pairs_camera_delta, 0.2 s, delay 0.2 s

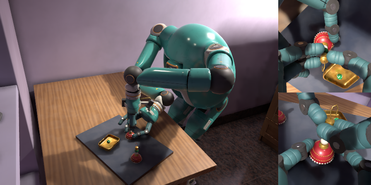R -34 166 977, -69 59 -42, -72 -53 44, 46, tips 0 -25 146, 12 57 146, -12 20 148. L -30 142 961, -4 87 49, 3 49 -87, 4, tips 0 11 130, 12 -8 130, -12 -11 131. Base. Camera 663, 4 -87 -49

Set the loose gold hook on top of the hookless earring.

R: position x=+0 y=+0 z=+0 grip=-2 thumb thumb_x=+0 thumb_y=+2 thumb_z=+0 index index_x=+0 index_y=+0 index_z=+0 middle middle_x=+0 middle_y=-2 middle_z=+0 | L: position x=+0 y=+2 z=+2 grip=-4 thumb thumb_x=+0 thumb_y=-3 thumb_z=-1 index index_x=+0 index_y=-1 index_z=+0 middle middle_x=+0 middle_y=+4 middle_z=-2
